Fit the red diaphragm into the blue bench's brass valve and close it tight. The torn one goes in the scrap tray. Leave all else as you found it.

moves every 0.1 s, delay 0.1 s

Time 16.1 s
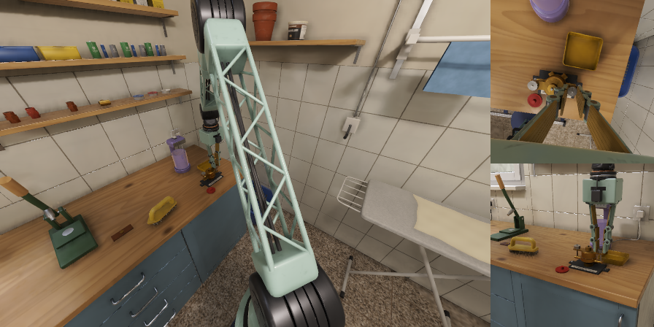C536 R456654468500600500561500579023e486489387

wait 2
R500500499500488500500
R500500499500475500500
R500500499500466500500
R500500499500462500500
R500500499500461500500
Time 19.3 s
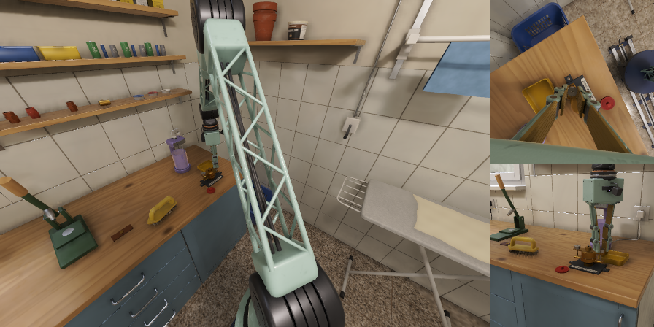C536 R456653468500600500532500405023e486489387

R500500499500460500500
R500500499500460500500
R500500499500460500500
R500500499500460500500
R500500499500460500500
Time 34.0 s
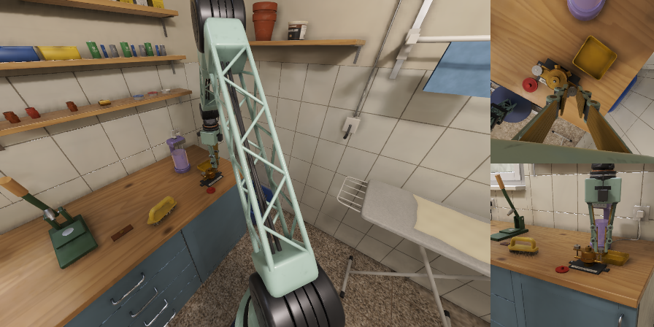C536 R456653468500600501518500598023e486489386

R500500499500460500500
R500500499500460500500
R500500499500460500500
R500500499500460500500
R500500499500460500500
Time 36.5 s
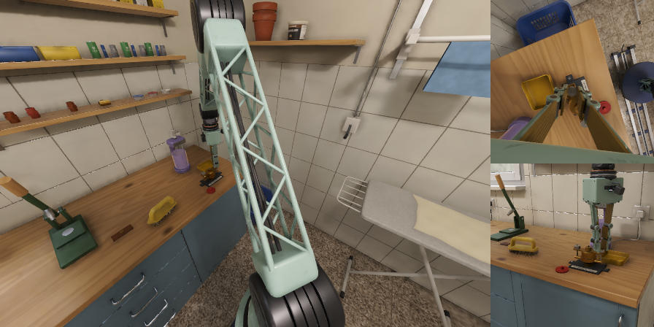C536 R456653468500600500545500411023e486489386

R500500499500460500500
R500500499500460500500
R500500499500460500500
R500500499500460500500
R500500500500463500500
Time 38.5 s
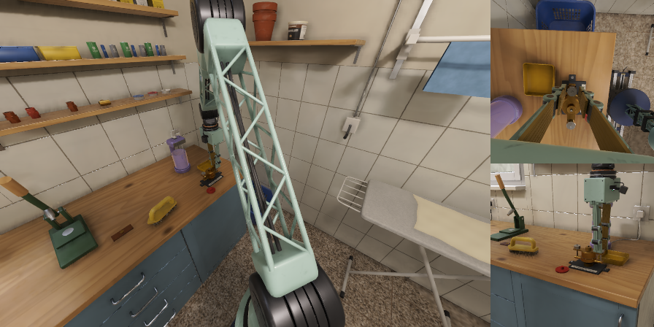C536 R456653468500600500566500425033e486489386

R500500500500540500500
R500500500500539500500
R500500500500539500500
R500500500500539500500
R500500500500539500500
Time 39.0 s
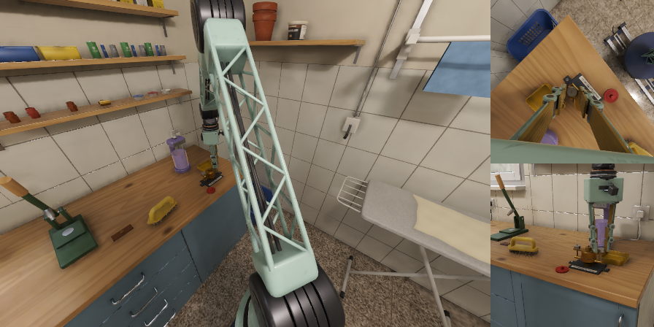C536 R456653468500600500504500400033e486489386

R500500500500539500500
R500500500500539500500
R500500500500539500500
R500500500500540500500
R500500500500540500500
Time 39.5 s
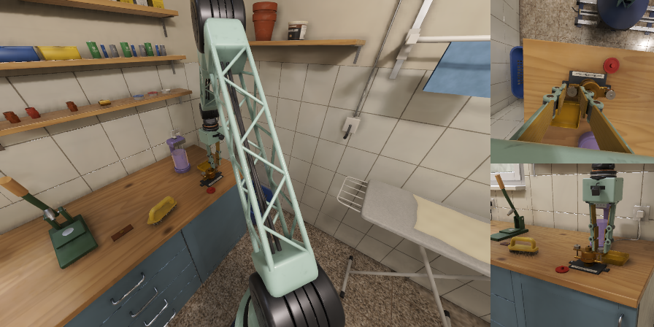C536 R456653468500600500429500430033e486489386

R500500500500539500500
R500500500500539500500
R500500500500539500500
R500500500500539500500
R500500500500539500500
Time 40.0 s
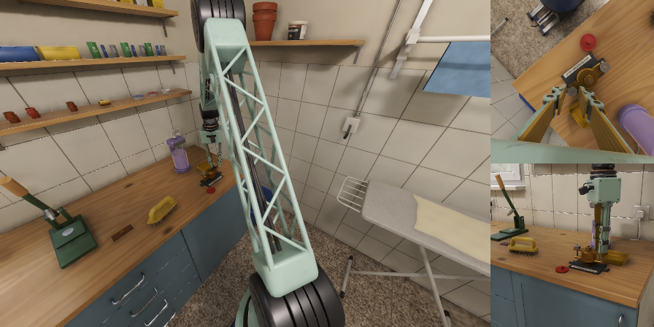C536 R456653468500600500400500497033e486489386

R500500500500539500500
R500500500500540500500
R500500500500540500500
R500500500500539500500
R500500500500539500500
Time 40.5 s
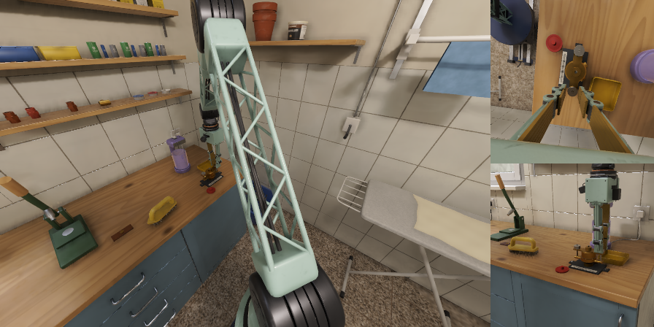C536 R456653468500600500426500567033e486489386

R500500500500539500500
R500500500500539500500
R500500500500539500500
R500500500500539500500
R500500500500539500500
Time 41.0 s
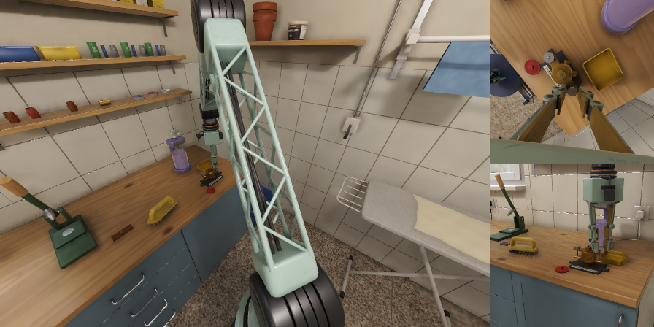C536 R456653468500600500491500600033e486489386

R500500500500539500500
R500500500500537500500
R500500500500531500500
R500500500500522500467
R500500500500512500500
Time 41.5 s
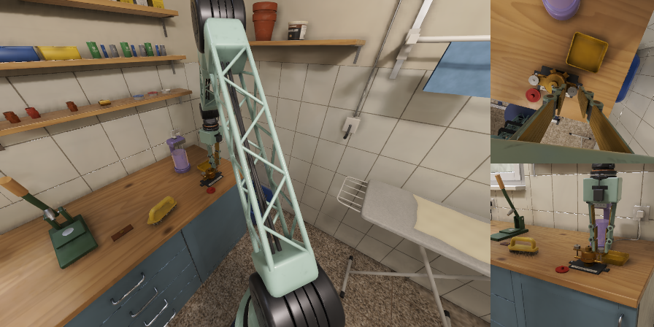C536 R456653468500600500554500584033e486489386

R500500500500505500500
hold
hold
hold
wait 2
R500500500500488500500
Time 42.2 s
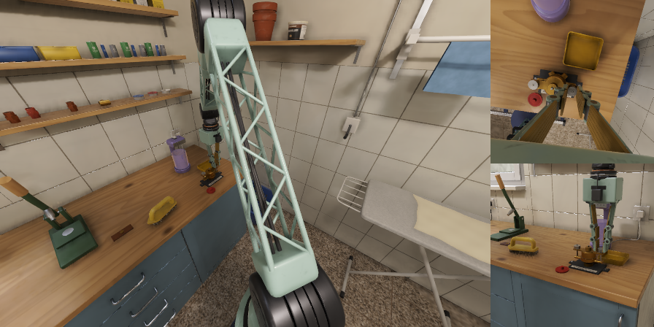C536 R456653468500600500560500580023e486489386

R500499500500475500500
R500499500500466500500
R500499500500461500500
R500498500500460500500
R500498500500460500500
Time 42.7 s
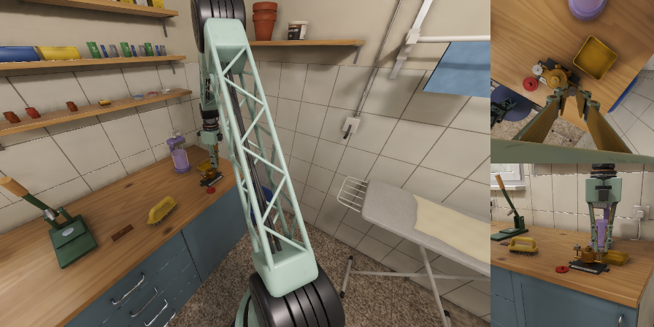C536 R456653468500600500517500599023e486489386

R500498500500460500500
R500497499500459500500
R500497499500459500500
R500497499500459500500
R500497499500459500500
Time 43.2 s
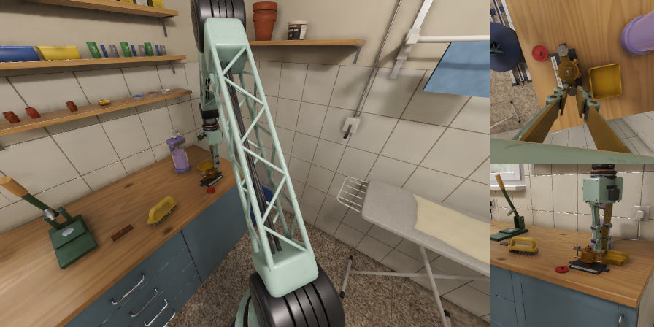C536 R456653468500600500443500582023e486489386

R500497499500459500500
R500497499500460500500
R500497499500460500500
R500497499500460500500
R500497499500460500500
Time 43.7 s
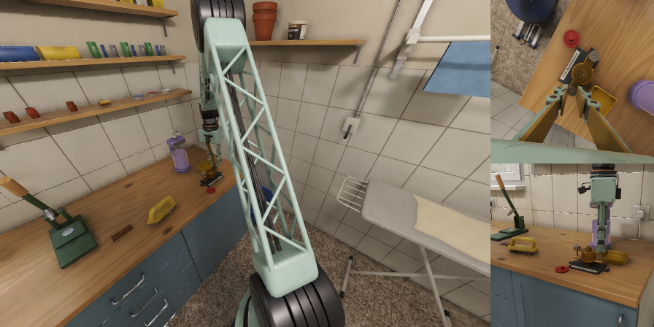C536 R456653468500600500402500519023e486489386

R500497499500459500500
R500497499500459500500
R500497499500459500500
R501497499500459500500
R501497499500459500500
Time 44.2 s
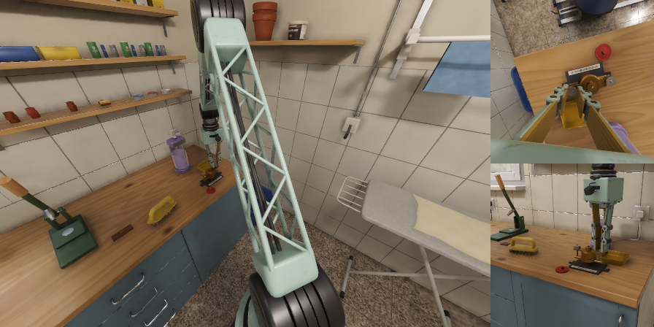C536 R456653468500600500413500451023e486489386

R501497499500459500500
R501497499500459499500
R501497499500459499500
R501497499500459500500
R501497499500459500500
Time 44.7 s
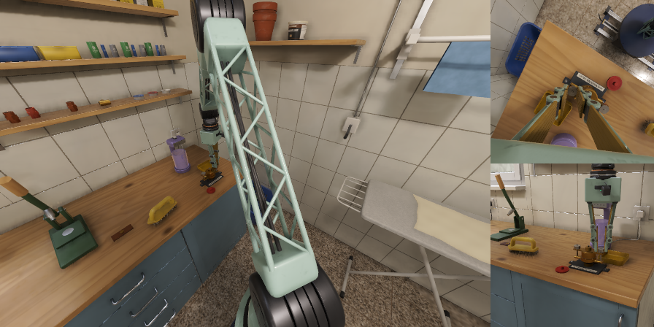C536 R456653468500600500473500404023e486489386

R501499500500459500500
R500500500500459499500
R500500500500460499500
R500500500500461500500
R500500500500461500500
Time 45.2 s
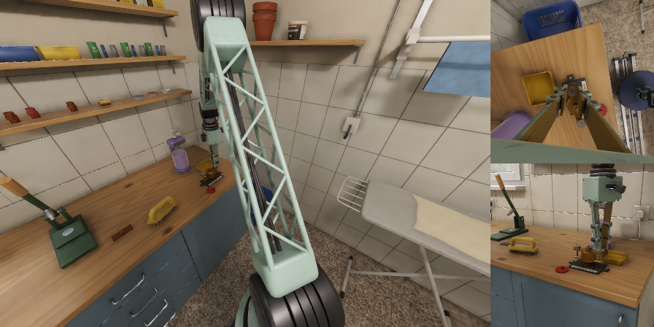C536 R456652468500600500555500417023e486488386

R500500500500461500500
R500500500500461500500
R501500500500459500500
R500500500500462500500
R500500500500468500500
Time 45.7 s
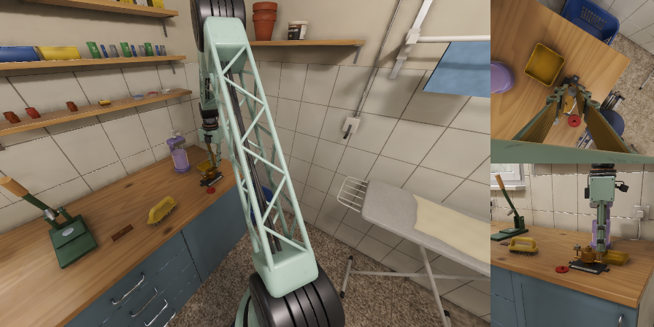C536 R456652468500600500597500478023e486488386

R500500500500478500500
hold
hold
R500498500500501500500
R500493500500508500500
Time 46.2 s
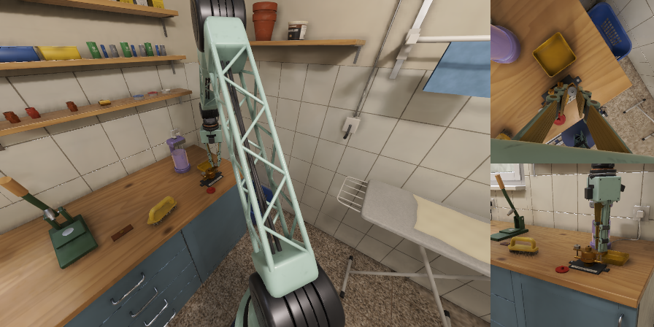C536 R456652468500600500599500511023e486488386

R500488500500517500500
R503486503500527500500
R506487507499534500500
R509492511499537500500
R510497514500537500500
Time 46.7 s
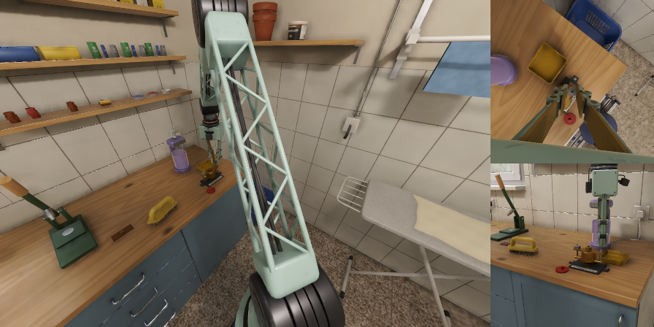C536 R457647469500600501598500480023e488486384

R511501515500537499500
R512502515500538499500
R512506514501538500500
R511507513501537500500
R510509512501537500500
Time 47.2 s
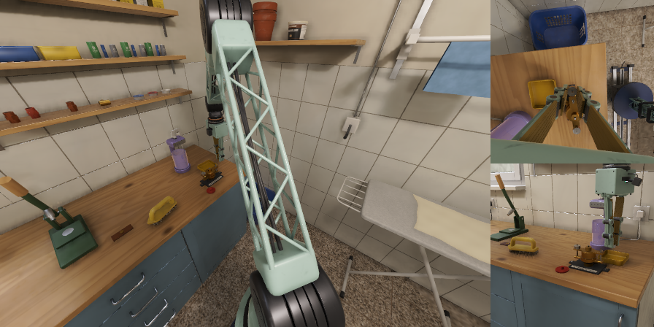C536 R464647477500600499554499416023e491490389

R509511511501538499500
R508514510501537499500
R506516508501537500500
R505517507501537500500
R504516505501538500500
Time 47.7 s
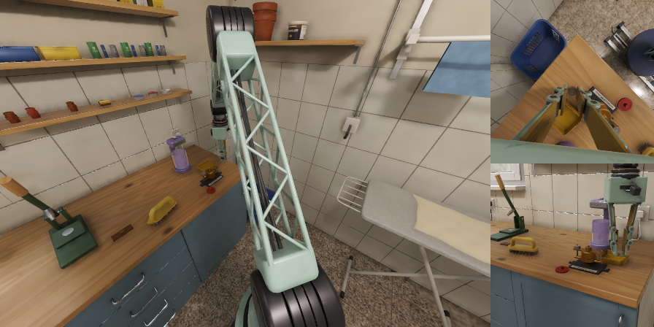C536 R468654483500600499486500401023e493495395

R503518504500538500500
R503518503500538500500
R502518502501537500500
R502518501501537500500
R501518501501535500500
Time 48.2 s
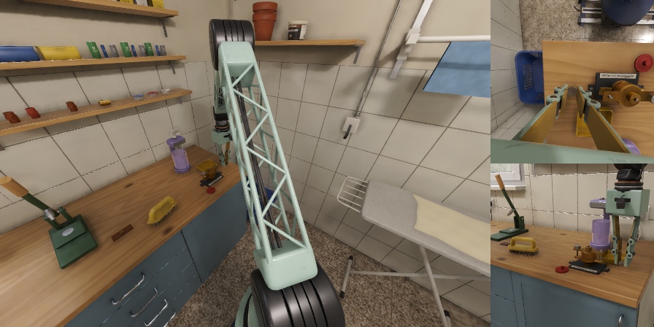C536 R470663485500600499424500435023e493501400

R500517500500530500500
R500514500500519500500
R500510500500507500517
R500504500
R500501500
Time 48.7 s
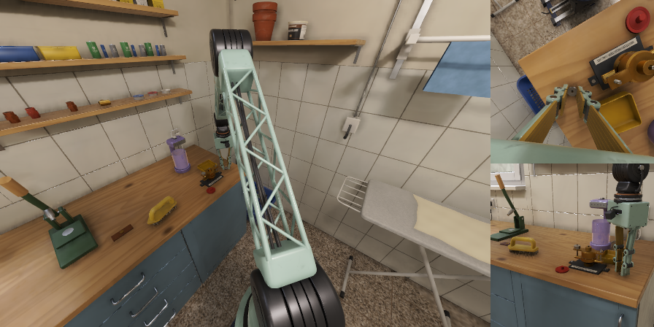C536 R470672485500600499403500474023e492505403

hold
hold
hold
hold
hold
R500491500500504500496
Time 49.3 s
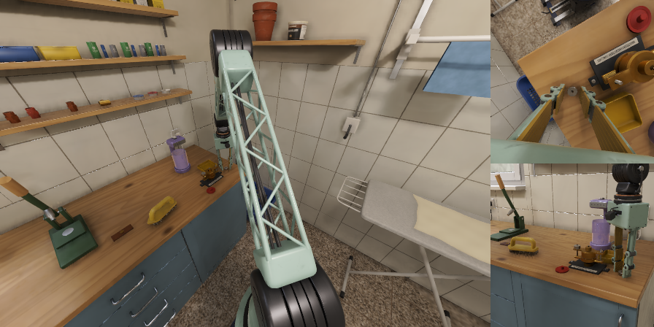C536 R470672485500600500404500474040e492505403

R500481500500510500500
R498470497500522500500
R494465493500532500500
R489464487500536499500
R486467482499537499500
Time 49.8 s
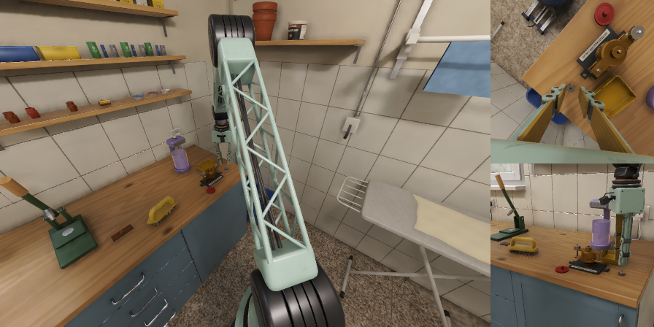C536 R468658483500600501401499511036e493498398

R481475477499537500500
R478481473499537500500
R476487471499536500500
R476491470498535500500
R476493470498535500500
